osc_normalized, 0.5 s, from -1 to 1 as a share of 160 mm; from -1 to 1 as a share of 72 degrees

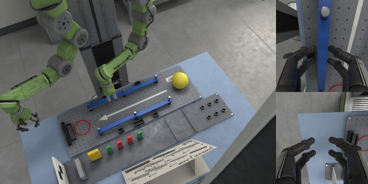R 258 -533 141, 0 0 -100, -1 100 0, 32, tips 18 -24 146, 18 24 147, -18 24 146, -18 -25 147. L 236 -83 43, -1 -1 -100, 100 1 -1, 28, tips 18 22 146, 18 -22 146, -18 -23 146, -18 22 146. Base. Camera 1010 -188 1325, -49 18 -85, 42 91 -5

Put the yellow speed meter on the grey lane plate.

[0.118, 0.103, 0.007, 0.002, 0.001, 0.042, 0.76, 0.000, 0.053, -0.011, 0.000, -0.090, -0.025, 0.000, -0.077, -0.017, 0.000, 0.088, -0.025, 0.018, 0.008, 0.163, 0.001, 0.001, 0.007, 0.50, 0.000, 0.006, -0.002, 0.000, -0.006, 0.000, 0.000, 0.000, 0.000, 0.000, 0.000, 0.000, 0.000, 0.000, 0.000]
